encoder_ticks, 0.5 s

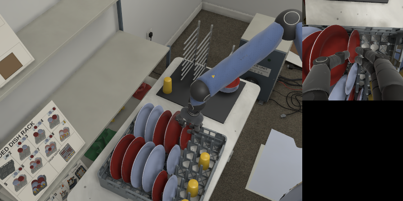R joints 108 4 -117 105 -66 -2 -27, 714 116 933, 23 -5 -97, -80 -58 -16, 14, tips 0 -20 175, 15 17 178, -15 17 178. Torso joints 721. Base. Camera -47 712 2219, 59 -30 -75, -47 -88 -1
3274,2097,714,3240,1300,2021,1746,14,0,-20,175,15,17,178,-15,17,178,721,0,0,2048

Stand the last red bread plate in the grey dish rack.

3282,2123,711,3157,1255,2208,1929,31,0,-28,176,15,26,178,-15,26,178,720,0,0,2048
